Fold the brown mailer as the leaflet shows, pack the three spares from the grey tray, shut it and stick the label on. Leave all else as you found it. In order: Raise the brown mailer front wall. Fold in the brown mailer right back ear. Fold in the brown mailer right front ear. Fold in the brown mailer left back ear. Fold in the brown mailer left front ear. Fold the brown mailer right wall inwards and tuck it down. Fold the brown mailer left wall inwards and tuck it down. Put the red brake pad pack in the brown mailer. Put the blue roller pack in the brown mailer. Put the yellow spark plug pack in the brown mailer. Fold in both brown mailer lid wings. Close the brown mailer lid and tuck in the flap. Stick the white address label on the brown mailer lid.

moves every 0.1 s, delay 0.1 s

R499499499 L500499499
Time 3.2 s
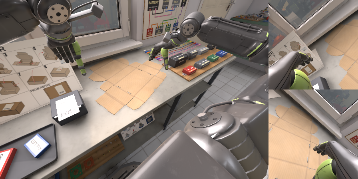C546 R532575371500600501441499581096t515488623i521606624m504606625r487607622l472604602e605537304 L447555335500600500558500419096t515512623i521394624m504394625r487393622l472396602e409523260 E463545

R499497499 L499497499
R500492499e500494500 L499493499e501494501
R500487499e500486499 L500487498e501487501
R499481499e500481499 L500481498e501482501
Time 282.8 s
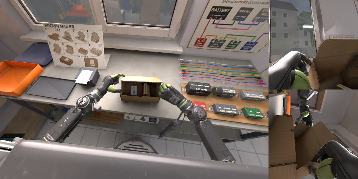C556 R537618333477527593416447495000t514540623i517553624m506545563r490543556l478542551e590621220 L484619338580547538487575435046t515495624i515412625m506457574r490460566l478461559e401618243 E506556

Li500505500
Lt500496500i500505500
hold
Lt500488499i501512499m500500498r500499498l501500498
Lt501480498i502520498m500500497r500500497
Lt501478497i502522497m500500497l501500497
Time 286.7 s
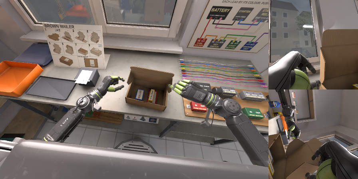C556 R548605322454544577422438489022t514521624i515573625m507544574r490541565l478540558e611604219 L483619338580547538487575435009t515471624i516437626m506457573r490460565l479461559e401618243 E506556

R500494503496496501500r500499501 Lt500494500i501505500
R500487507491492503500t501496500i500503500 L499499500t500495500i501506500
R499482509487491503500t501490500i500510500 Lt500496500i500506500
R497481510484492501500 L500499500t500496500i500506500
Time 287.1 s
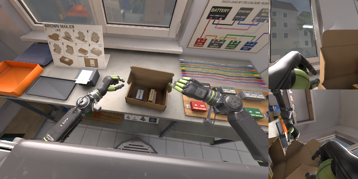C556 R548602323449548571424436488023t515521624i515573625m507544574r490540566l478540559e614602224 L483619338580547538487575435000t515464624i516443626m506457574r490460565l479461559e401618243 E506556

R494482510483494499500 Lt500495500
R492482510483496497500 Lt500495500
R490483510483498495500 Lt500498499i501504499
R489485510483499493500 Lt501489496i502513496m500500498r500499499l500499499
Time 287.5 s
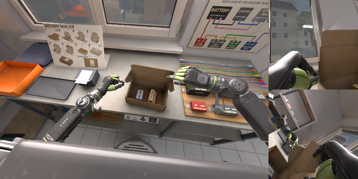C556 R546596326443564552425434498037t515512624i515583625m507544574r490540566l478540559e620592238 L483619338580547538487575435000t515460625i516447626m506457574r490460565l479461559e400618243 E506556

R487485509483500492500t500500501 Lt501492497i502511497m500500497r500500497l501500497
R486486509483502491500 Lt500495499i501505499m500500497l501500497
R486487509484503491500m499500500 Lm500500497r500500497l501500497
R485487509484504490500 Lt500496499m500500497r500499498l500499498
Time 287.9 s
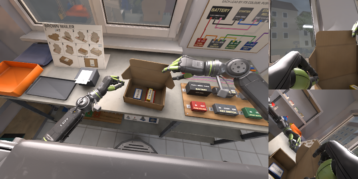C556 R541591330451581533418445514038t515511625i515583625m506544574r490540566l478540559e622583253 L483619338579547538487575435000t515460625i517450625m506457571r490460563l479461557e400618243 E506556

R484489509485505490500 Lt500496498r500499498
R482490509485506490500 Lm500499498r500499499
R481491508486507491500
R478492508487509491500 Li500504499
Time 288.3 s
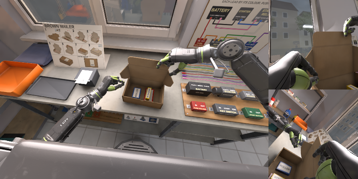C556 R535587334466593515413463531038t515511625i515583625m505544574r490540566l478540559e617577268 L483619338579547538487575435000t515460624i517449625m506457568r490459561l479460555e400618243 E506556

R477495507489512491500e483484529
R475497506491514492500m501500501e484484525 Li501504499
R475499504494516493500
R474502503497518494500
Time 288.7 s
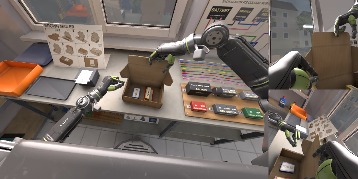C556 R526585337479598503416480551038t515511625i515583625m506544574r490540566l478540559e610570281 L483619338580547538487575435000t515460624i517449626m506456568r490459561l479460555e401618243 E506556

R474506502499518495500 Lt500497499
R474509501501518496500
R474511501501519495500
R474511501501519495500 Li500503499
